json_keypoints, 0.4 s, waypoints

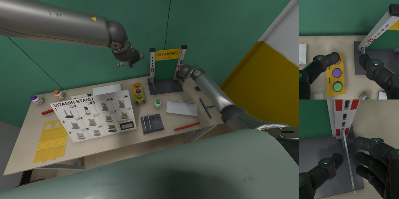R 699 -403 116, 55 -24 -80, -18 -97 17, 16, tips 0 -17 145, 23 16 146, 0 16 147, -23 16 146. L 664 -52 371, 68 -19 -70, -15 -98 12, 25, tips 0 22 145, 23 -102 129, 0 -20 147, -23 -102 129. Base. Camera 124 -18 785, 52 -12 -84, -23 -97 0
{"right": {"points": [633.3, -373.5, 212.5, 702.3, -385.2, 113.4, 695.9, -419.8, 119.5], "thumb": [0.0, -17.2, 145.1], "index": [23.0, 16.0, 146.3], "middle": [0.0, 16.3, 146.6], "ring": [-23.0, 16.2, 146.4]}, "left": {"points": [581.9, -29.2, 456.0, 660.5, -74.3, 374.2, 667.3, -30.0, 368.8], "thumb": [0.0, 22.4, 145.0], "index": [23.0, -102.4, 129.4], "middle": [0.0, -20.4, 146.6], "ring": [-23.0, -102.2, 129.2]}, "base": [0.0, 0.0, 0.000]}

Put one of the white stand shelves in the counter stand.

{"right": {"points": [633.6, -376.3, 212.7, 702.5, -388.1, 113.6, 696.1, -422.5, 119.6], "thumb": [0.0, -17.6, 144.9], "index": [23.0, 16.5, 146.3], "middle": [0.0, 16.6, 146.4], "ring": [-23.0, 16.7, 146.4]}, "left": {"points": [582.1, -29.6, 456.3, 660.6, -74.6, 374.3, 667.4, -30.3, 368.9], "thumb": [0.0, 22.5, 145.3], "index": [23.0, -102.7, 129.5], "middle": [0.0, -20.2, 146.7], "ring": [-23.0, -102.3, 129.1]}, "base": [0.1, -0.1, 0.000]}
